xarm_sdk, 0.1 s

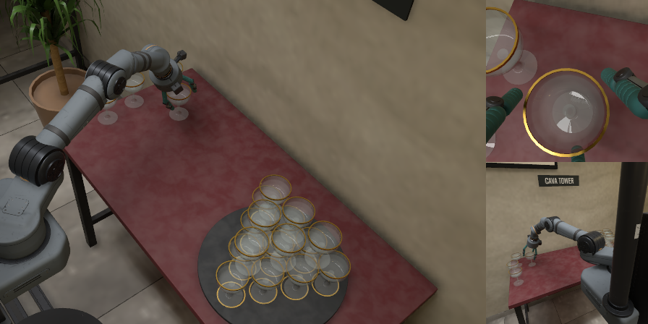R 790 342 106, 45 22 -87, 78 -58 26, 102. Base. Camera -74 -862 1416, 48 46 -75, 76 -65 8
arm.set_servo_cartesian([789.8, 342.1, 106.4, 163.5, -25.5, 60.6])
arm.set_gripper_position(675)
base.move(0.0, 0.0, 0.0)

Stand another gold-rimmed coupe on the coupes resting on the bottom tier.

arm.set_servo_cartesian([790.1, 342.0, 106.5, 163.5, -25.5, 60.5])
arm.set_gripper_position(516)
base.move(0.0, 0.2, 0.0)
